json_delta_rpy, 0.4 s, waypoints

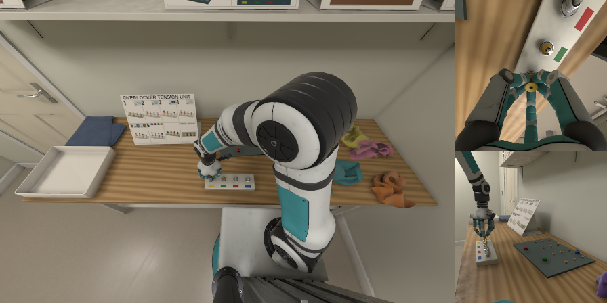R 345 290 76, 0 0 -100, -89 45 1, 18, tips 0 -16 146, 15 -5 146, 10 14 146, -10 14 146, -16 -5 147. Camera 12 192 782, 57 3 -82, 5 -100 0

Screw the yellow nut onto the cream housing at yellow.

{"arm": {"position": {"x": 0.3, "y": -0.1, "z": -1.6}, "rotation": {"roll": -0.1, "pitch": 0.0, "yaw": -48.5}, "grip": 0.02, "thumb": {"thumb_x": 0.0, "thumb_y": 8.0, "thumb_z": -4.1}, "index": {"index_x": -14.9, "index_y": 5.9, "index_z": -8.9}, "middle": {"middle_x": -10.9, "middle_y": -12.1, "middle_z": -9.0}, "ring": {"ring_x": 9.3, "ring_y": -12.4, "ring_z": -8.4}, "little": {"little_x": 15.2, "little_y": 6.5, "little_z": -9.0}}}
